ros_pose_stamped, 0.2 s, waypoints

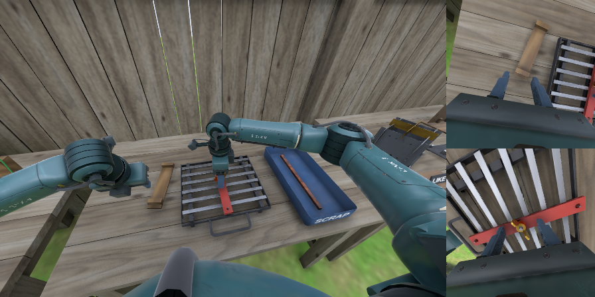R 476 -88 81, -1 0 -100, 99 -15 0, 66. L 448 166 137, 42 -1 -91, -1 -100 0, 46. Base. Head -13 40. Camera 113 -18 523, 75 -17 -64, -22 -98 0
right_pose: {position: {x: 0.4759, y: -0.0883, z: 0.0811}, orientation: {x: -0.759, y: -0.651, z: 0.003, w: 0.001}}
right_gripper: {position: 0.0658}
left_pose: {position: {x: 0.4476, y: 0.1661, z: 0.1370}, orientation: {x: 0.977, y: -0.006, z: 0.214, w: 0.002}}
left_gripper: {position: 0.0456}
base: {forward: 0.0000, left: 0.0000, turn_left: 0.000}
head: {pan: -0.220, tilt: 0.700}

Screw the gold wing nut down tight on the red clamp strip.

right_pose: {position: {x: 0.4753, y: -0.0890, z: 0.0815}, orientation: {x: -0.760, y: -0.650, z: 0.001, w: 0.000}}
left_pose: {position: {x: 0.4473, y: 0.1655, z: 0.1374}, orientation: {x: 0.977, y: -0.006, z: 0.214, w: 0.003}}
base: {forward: -0.0002, left: 0.0001, turn_left: 0.000}
